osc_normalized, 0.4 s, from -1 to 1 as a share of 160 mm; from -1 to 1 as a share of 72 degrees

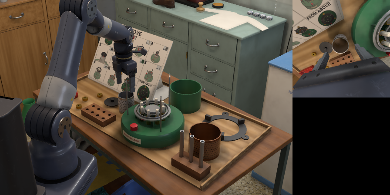R 557 -51 136, 0 -1 -100, -57 -82 1, 86. Base. Camera -803 -616 946, 81 28 -51, 32 -95 -2

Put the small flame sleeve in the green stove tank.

[0.014, 0.010, -0.068, 0.000, 0.000, 0.000, -0.57, 0.000, 0.000, 0.000]
